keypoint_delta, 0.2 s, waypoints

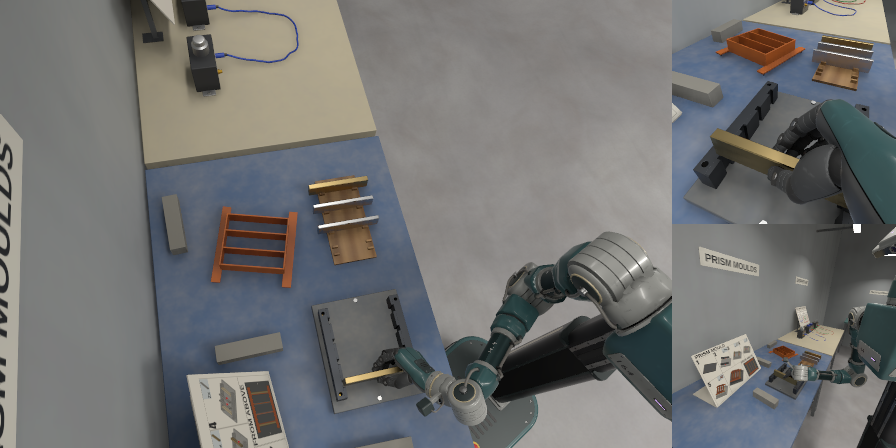R 202 1204 176, -57 81 -10, -29 -8 95, 8, tips 16 35 124, 22 59 125, 5 58 125, -12 56 122, -27 63 109. Base. Camera 1294, 7 91 42, 100 -8 0

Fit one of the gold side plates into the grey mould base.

R500503500498500508503501492t501523490i499488495m500493497r500497499l500501500 B500500500
